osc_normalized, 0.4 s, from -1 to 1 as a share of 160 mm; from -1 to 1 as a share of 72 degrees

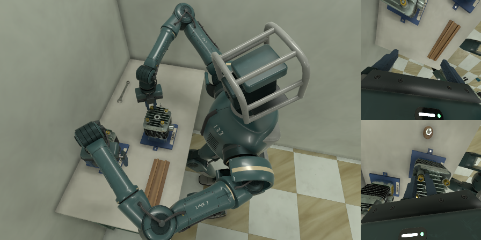R 379 -175 197, 0 0 -100, -98 -21 0, 21. L 510 132 277, 1 0 -100, -100 1 -1, 110. Base. Camera 271 432 1016, -3 -54 -84, -100 3 1

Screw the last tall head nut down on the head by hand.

[0.000, 0.000, 0.000, 0.004, 0.003, 0.668, 0.61, 0.000, 0.000, 0.000, 0.000, 0.000, 0.000, -1.00, 0.000, 0.000, 0.000]
